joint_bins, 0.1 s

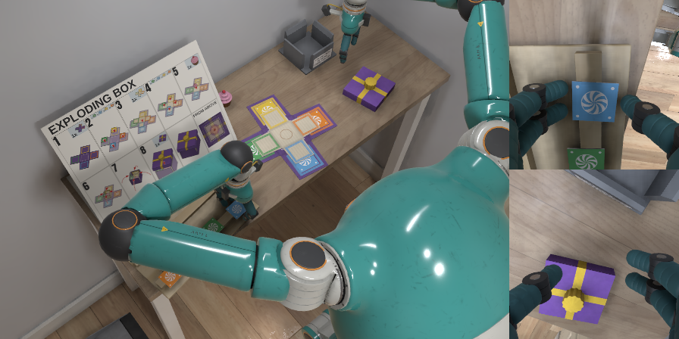R joints 132 68 -119 76 119 -72 78, 600 -321 887, -1 -1 -100, 59 -80 0, 57, tips 0 -38 145, 12 37 146, -12 37 146. L joints 105 74 -86 132 -96 76 -87, 389 187 807, 2 1 -100, -98 -19 -2, 47, tips 0 33 146, 12 -31 147, -12 -32 147. Torso joints 389. Base. Camera -162 503 2021, 43 -29 -85, -56 -83 0

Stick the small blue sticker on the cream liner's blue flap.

128 128 128 128 128 128 128 117 128 128 128 128 128 128 128 128 128 128 128 128 128 128 128 128 91 128 126 128 128 130 128 128 130 128 128 128 128 128
